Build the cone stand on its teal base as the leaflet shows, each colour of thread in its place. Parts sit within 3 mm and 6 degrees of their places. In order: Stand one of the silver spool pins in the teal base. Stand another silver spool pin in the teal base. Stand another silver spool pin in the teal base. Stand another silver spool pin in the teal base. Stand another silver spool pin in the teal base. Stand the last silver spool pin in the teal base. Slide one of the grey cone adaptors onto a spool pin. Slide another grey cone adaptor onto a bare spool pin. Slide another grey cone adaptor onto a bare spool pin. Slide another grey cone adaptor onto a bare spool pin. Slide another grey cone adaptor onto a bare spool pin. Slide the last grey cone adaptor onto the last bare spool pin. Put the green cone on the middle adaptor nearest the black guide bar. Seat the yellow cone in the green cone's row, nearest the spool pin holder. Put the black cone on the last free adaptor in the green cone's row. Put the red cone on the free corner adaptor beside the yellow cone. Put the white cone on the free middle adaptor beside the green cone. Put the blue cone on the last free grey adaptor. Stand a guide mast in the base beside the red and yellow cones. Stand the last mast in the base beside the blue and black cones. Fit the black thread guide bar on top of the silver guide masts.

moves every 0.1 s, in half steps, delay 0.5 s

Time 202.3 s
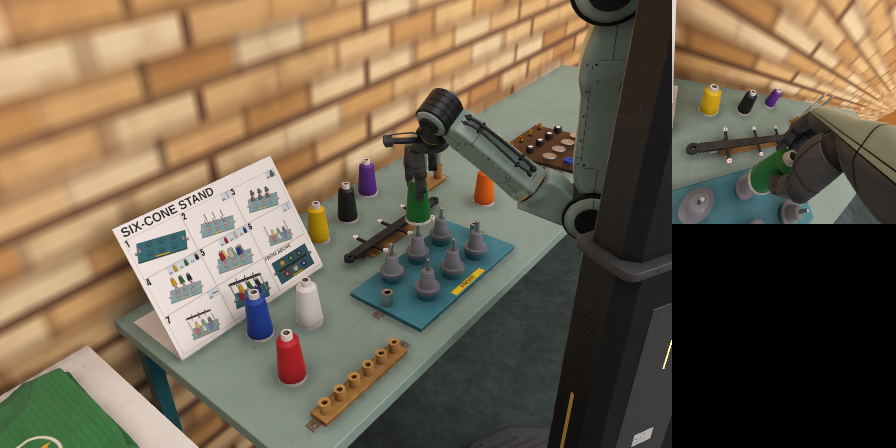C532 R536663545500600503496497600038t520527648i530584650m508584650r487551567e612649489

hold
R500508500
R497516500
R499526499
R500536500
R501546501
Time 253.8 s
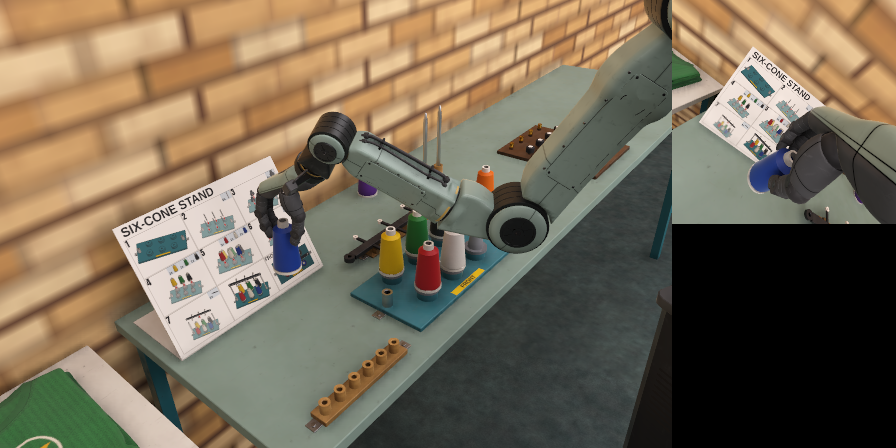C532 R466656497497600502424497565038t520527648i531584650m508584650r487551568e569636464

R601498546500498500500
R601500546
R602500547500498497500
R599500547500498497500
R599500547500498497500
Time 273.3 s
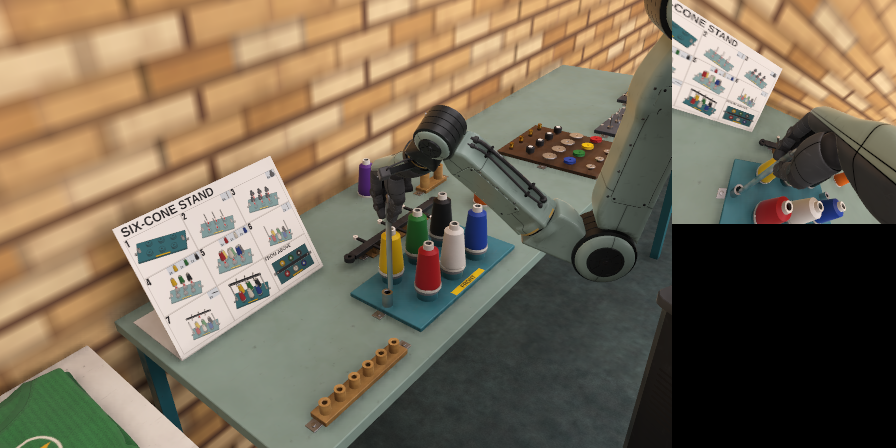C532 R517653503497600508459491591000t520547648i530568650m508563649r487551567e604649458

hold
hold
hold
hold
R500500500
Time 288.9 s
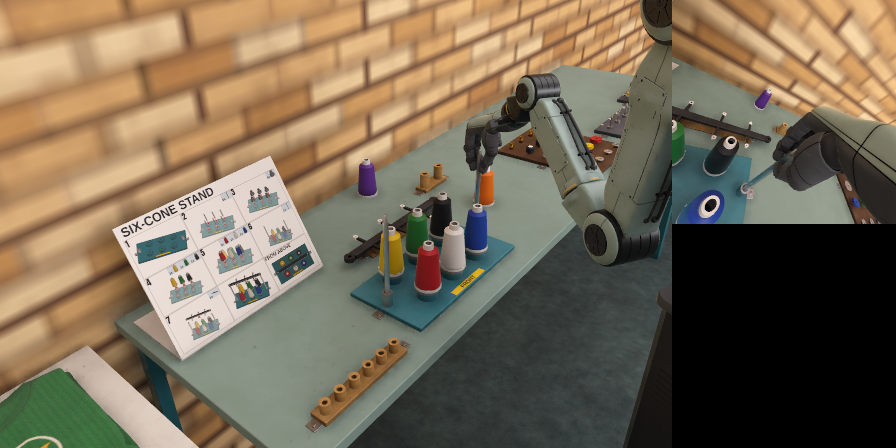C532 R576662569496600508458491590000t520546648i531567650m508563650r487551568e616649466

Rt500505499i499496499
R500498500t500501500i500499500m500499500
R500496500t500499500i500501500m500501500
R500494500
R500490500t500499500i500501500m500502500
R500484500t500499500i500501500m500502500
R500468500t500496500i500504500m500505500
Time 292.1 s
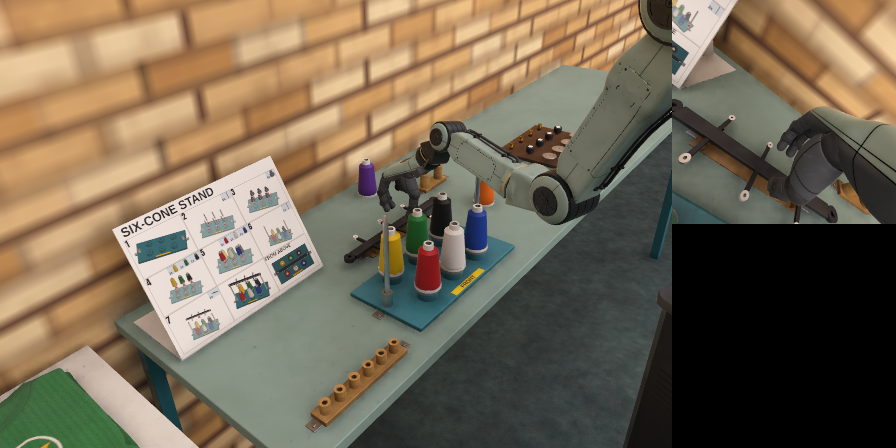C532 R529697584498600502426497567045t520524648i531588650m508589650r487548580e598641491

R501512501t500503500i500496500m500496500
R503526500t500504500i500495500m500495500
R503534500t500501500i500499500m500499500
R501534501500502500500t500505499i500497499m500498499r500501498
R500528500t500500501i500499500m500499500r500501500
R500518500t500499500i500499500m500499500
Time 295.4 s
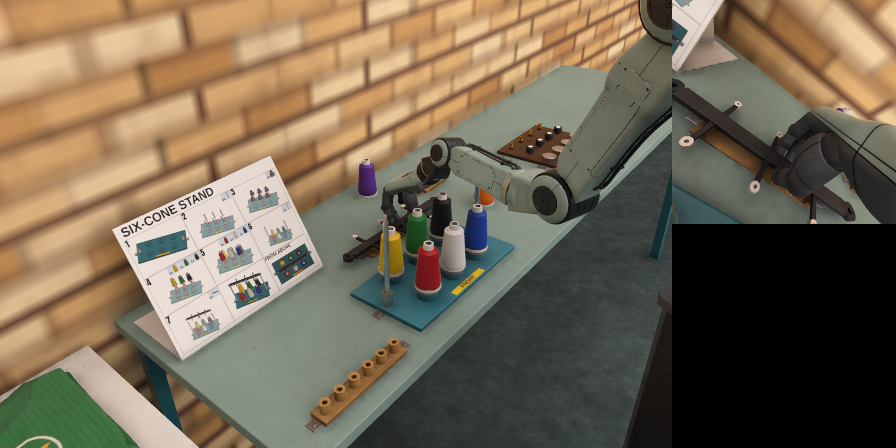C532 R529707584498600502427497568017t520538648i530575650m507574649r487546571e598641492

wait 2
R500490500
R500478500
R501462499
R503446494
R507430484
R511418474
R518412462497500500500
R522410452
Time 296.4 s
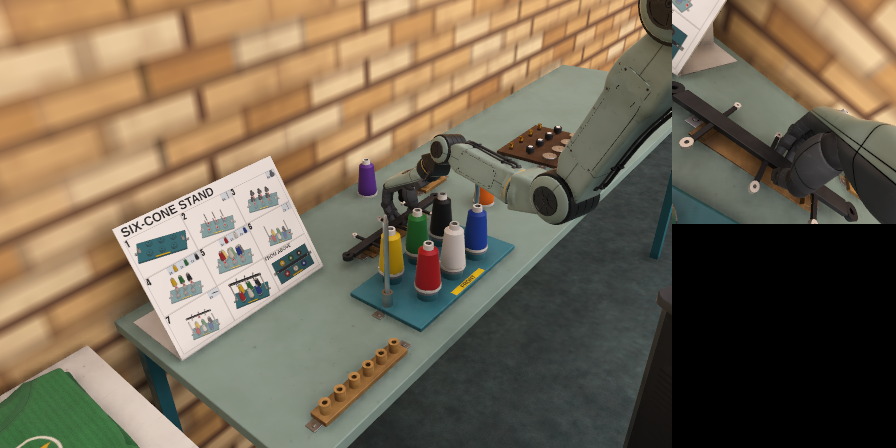C532 R529704584498600502427497568017t520538648i530575650m507574649r487545571e598641491

R528416443
R531418438
R532422433497498500500
R531424432
R531426432497500500500
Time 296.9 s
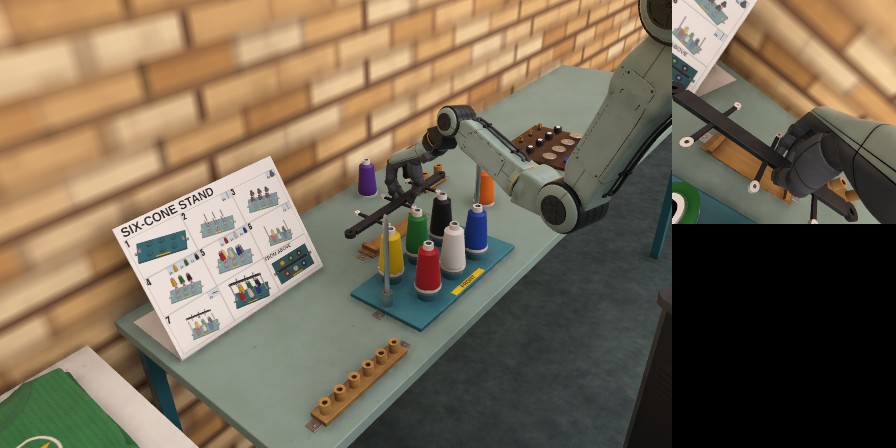C532 R533683577497600502427497568017t520538648i530575650m507574649r487545571e601643487

R532426433
R531430435
R528436440
R524458448
R520482457494500500500
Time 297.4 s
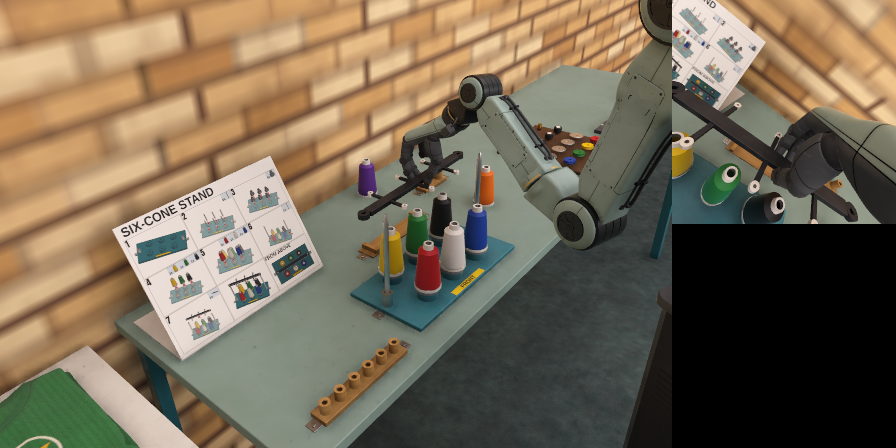C532 R541661560497600502426496568017t520538648i530575650m507574649r487545571e606646477

R511504474
R504514490
R500512500
R499504501
hold
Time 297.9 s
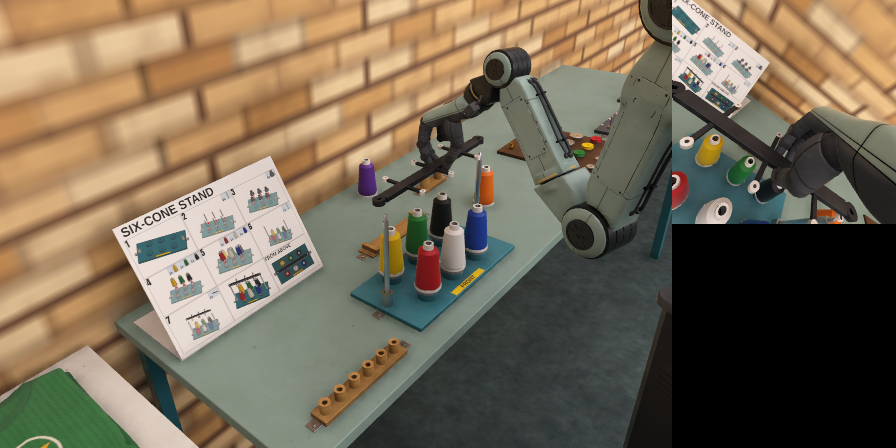C532 R549645544497600502427496568017t520538648i530575650m507574649r487545571e608648472

R500500500
hold
hold
R500504500501496501500
R503508500503494503500
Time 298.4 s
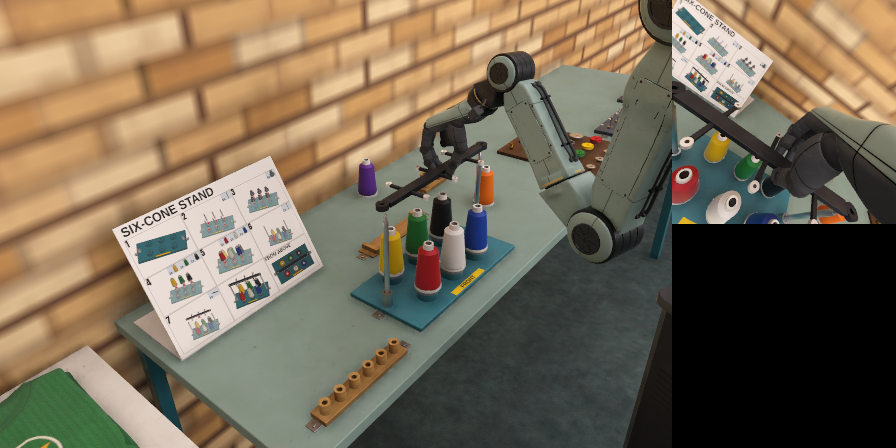C532 R550648541497600500427498568017t520538648i530575650m507574649r487545571e610648470

R503506500503496503500
hold
hold
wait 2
R500500500499500501500
R500502500
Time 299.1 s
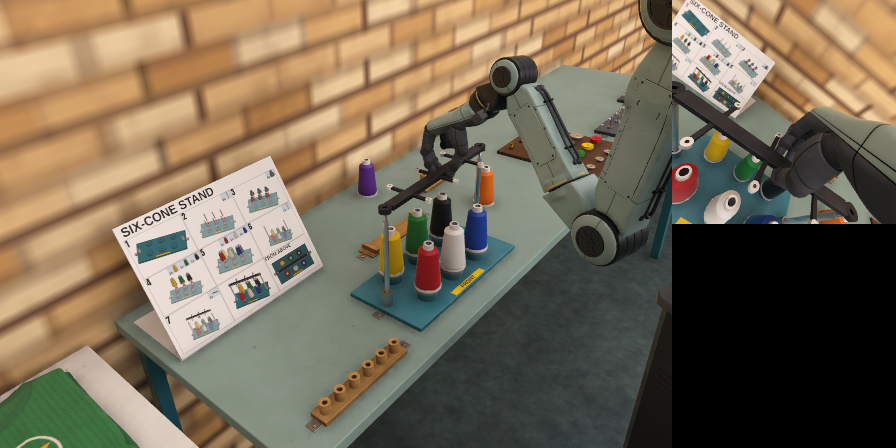C532 R550649541495600502425495566017t520538648i530575650m507574649r487545571e611649468

hold
R500504500
R500506500
R501508499
R501510499
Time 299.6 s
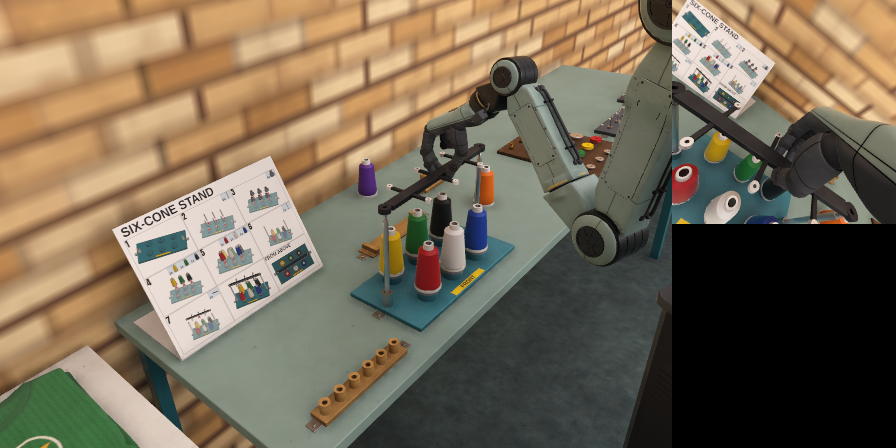C532 R550649542494600501425495566017t520538648i530575650m507574649r487545571e612649468

R500510500
R500510500
R500510500
R500512500
R500510500
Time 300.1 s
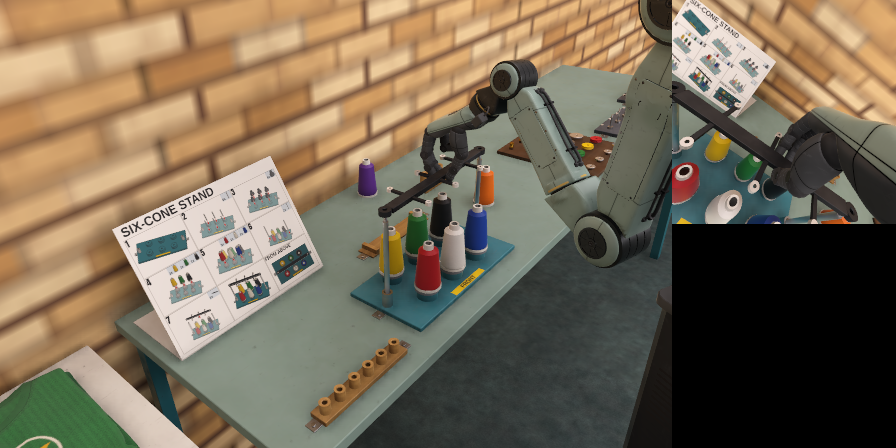C532 R550651541494600501425495566017t520538648i530575650m507574649r487545571e612649467

R500508500
R500504500
hold
hold
R500502500t502523492i498487496m500489495
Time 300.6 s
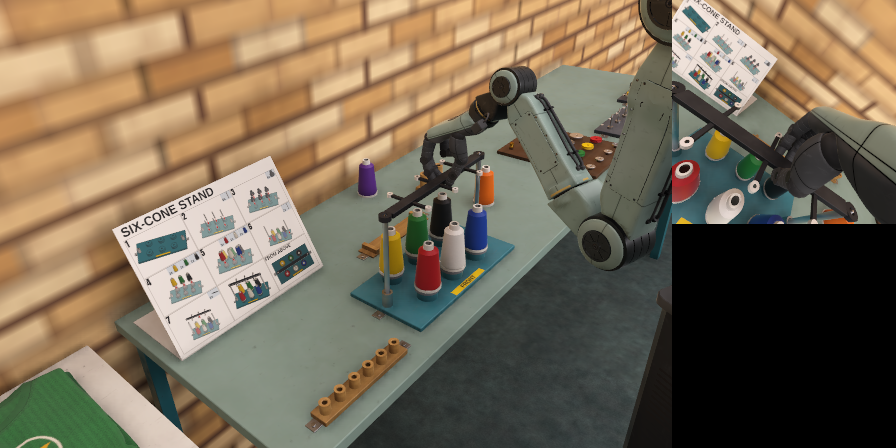C532 R550654541494600501425495566017t520538648i530575650m507574649r487545571e613649465

Rt501507498i500496499m500497499
Rt500499500i500501500m500501500
hold
Ri500501500m500501500
Rt500500499i500501500m500501500
Rt500497500i500503500m500503500
Rt500492500i500507500m500508500r500501503
Rt500489501i500510500m500510500r500501505
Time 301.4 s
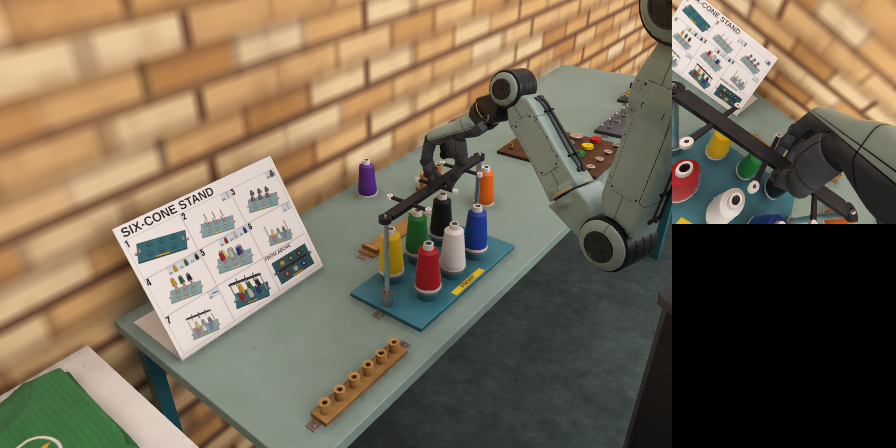C532 R550655541494600501425495566021t520536648i531576650m507576649r487545571e614649464

Rt500489501i500511500m500511500r500501505
Rr500502505
Rm501504500r500502504
hold
Rr500501502
R500498500
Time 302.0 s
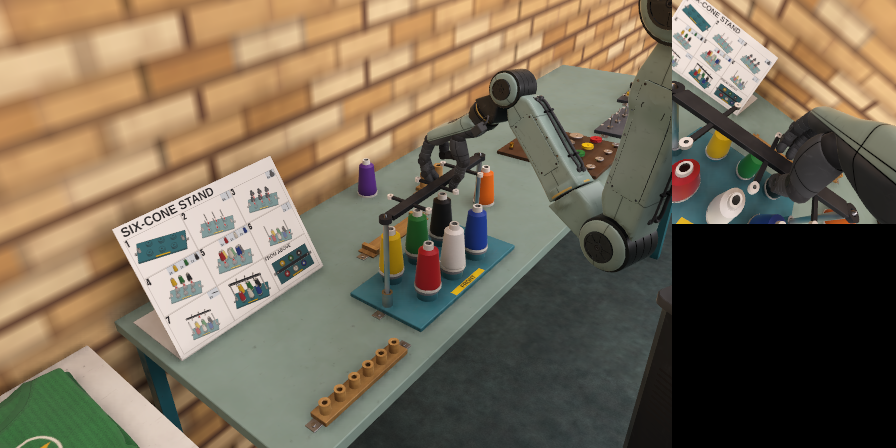C532 R550655541494600501425495566039t520527648i531585650m508585650r487546574e614649464

R500490500
R500478500
R501462501
R506450506
R523442517
R540440528
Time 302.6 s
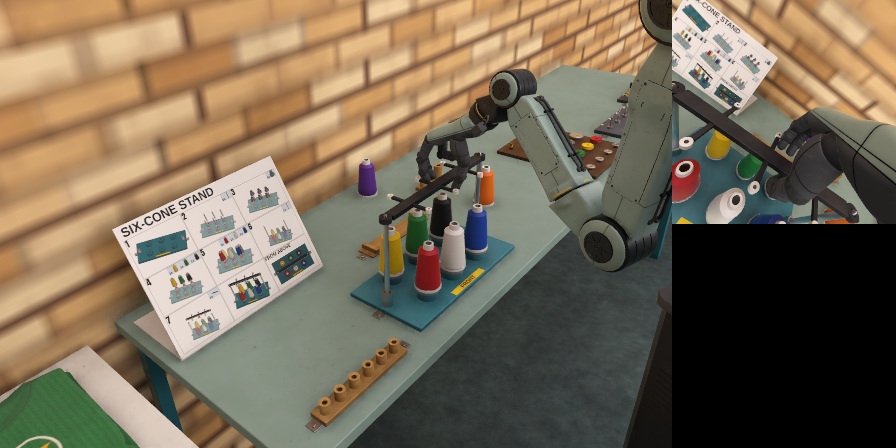C532 R550655541494600501425495566050t520522649i531591650m508591650r487548580e614649464

R554448539
R558458543
R553466538499502499500
R541474529
R526484520
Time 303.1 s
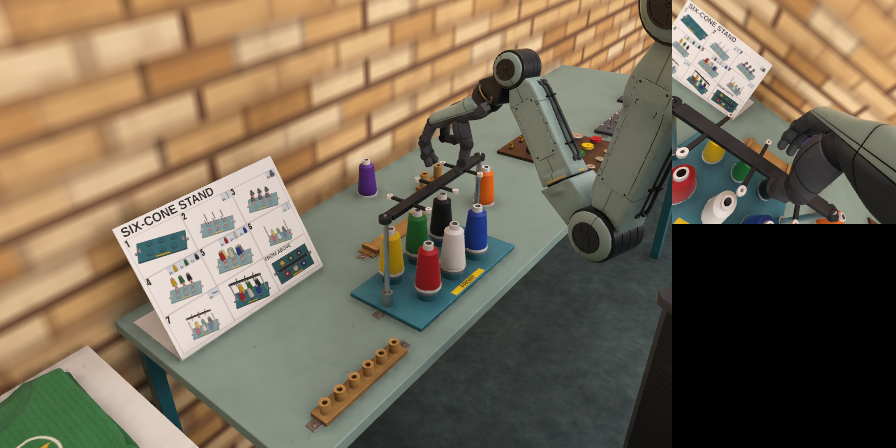C532 R553642544494600501425495566050t520522649i531591650m508591650r487548580e610647475

R514490511
R506494506
R503498503
hold
R500500500
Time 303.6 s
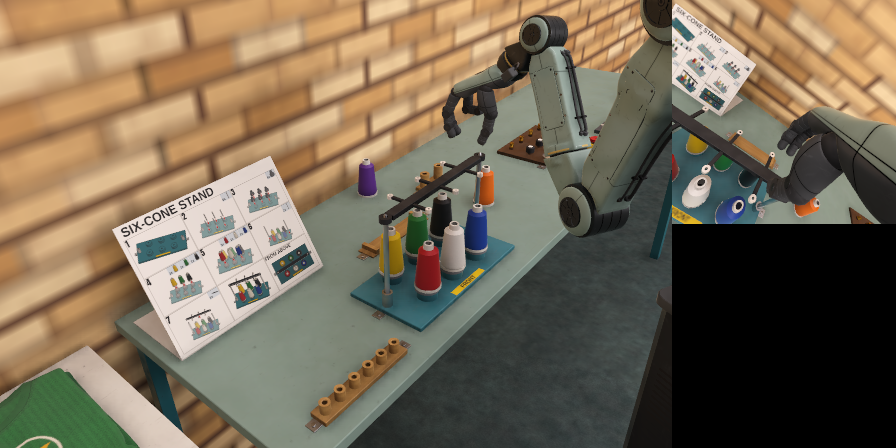C532 R566633553494600501425495566050t520522649i531591650m508591650r487548580e610645485

hold
hold
hold
hold
hold
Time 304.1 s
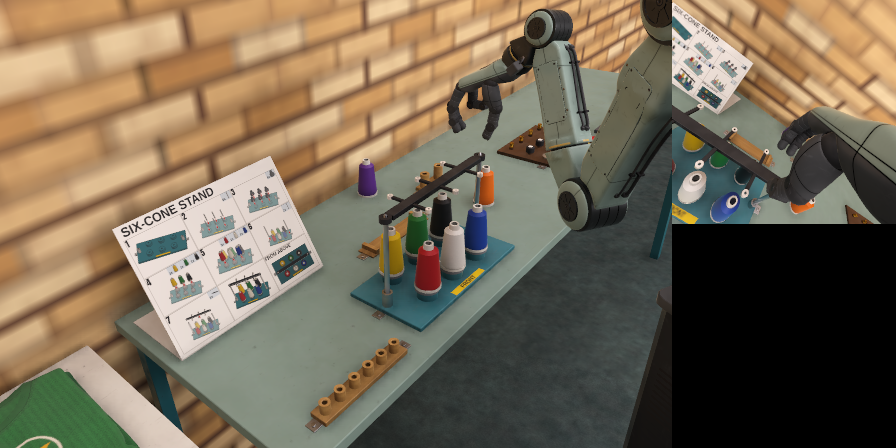C532 R568632555495600501425495566050t520522649i531591650m508591650r487548580e610644488

hold
hold
hold
hold
hold
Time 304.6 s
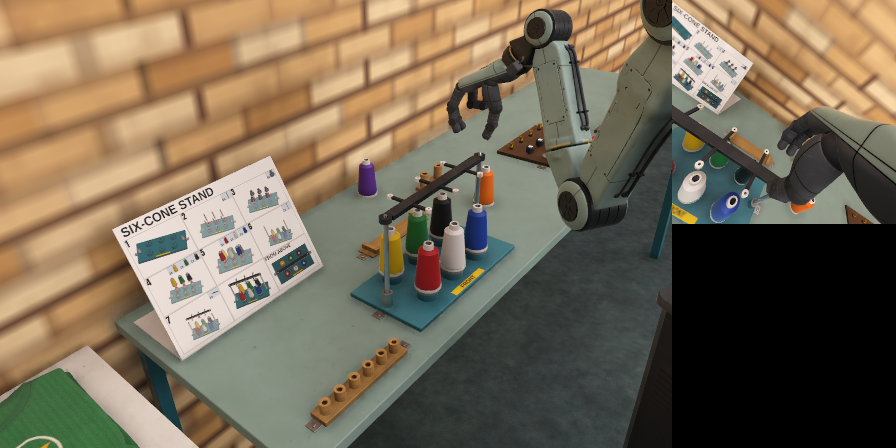C532 R568632555495600501425495566050t520522649i531591650m508591650r487548580e610644488

hold
hold
hold
hold
hold
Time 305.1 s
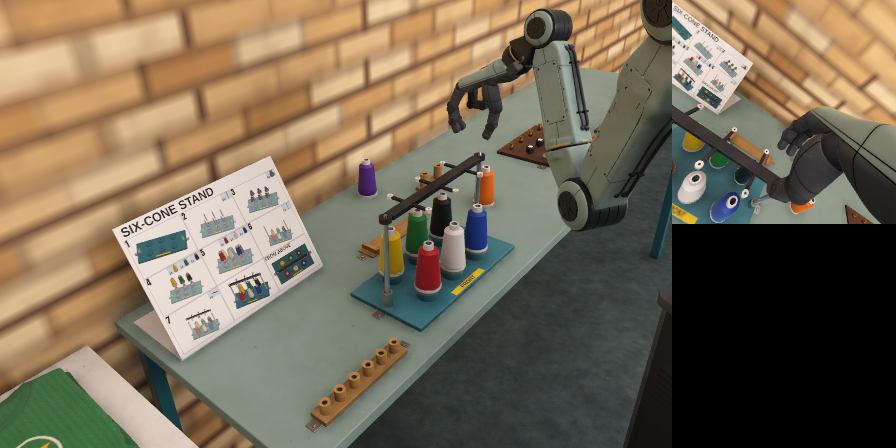C532 R568632555495600501425495566050t520522649i531591650m508591650r487548580e610644488

done
